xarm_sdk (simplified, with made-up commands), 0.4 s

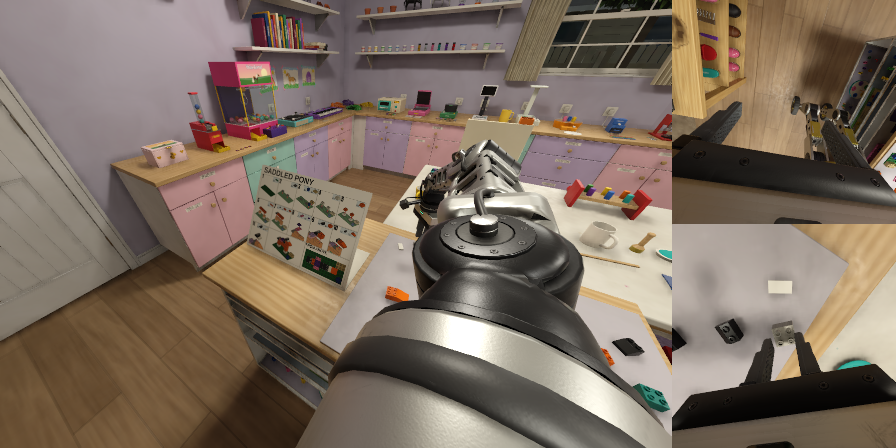R 154 -756 57, 0 0 -100, 65 -76 0, 29. L 351 395 377, 0 0 -100, 0 -100 0, 110. Base. Head -58 36. Camera 86 -74 560, 43 -69 -59, -85 -53 0
right.set_servo_cartesian([154.2, -755.5, 57.0, -179.9, -0.1, 40.9])
right.set_gripper_position(227)
left.set_servo_cartesian([350.9, 395.1, 376.6, 180.0, 0.0, 0.0])
left.set_gripper_position(850)
base.move(0.0, 0.0, 0.0)
head.move(-58.1, 35.9)

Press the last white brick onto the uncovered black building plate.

right.set_servo_cartesian([154.0, -755.6, 38.3, -180.0, 0.0, 41.2])
left.set_servo_cartesian([350.9, 395.0, 376.4, 180.0, 0.0, 0.0])
head.move(-58.0, 35.9)
